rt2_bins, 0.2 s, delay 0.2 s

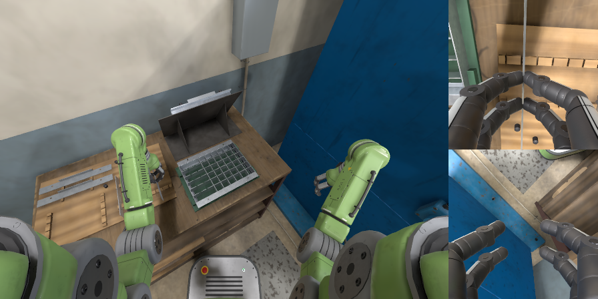R 384 -410 107, 0 0 -100, 22 97 0, 40, tips 18 -28 146, 18 28 147, -18 28 147, -18 -28 147. L 442 299 111, 0 1 -100, -47 88 1, 0, tips 19 5 145, 18 -6 145, -18 -6 146, -18 5 146. Base. Head 0 53. Camera 97 9 769, 60 0 -80, 0 -100 1

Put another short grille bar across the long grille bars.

0 128 128 128 128 128 128 174 128 128 128 128 128 128 128 128 128 128 128 128 136 90 128 128 128 130 254 128 128 128 128 128 128 128 128 128 128 128 128 128 128 128 128 128
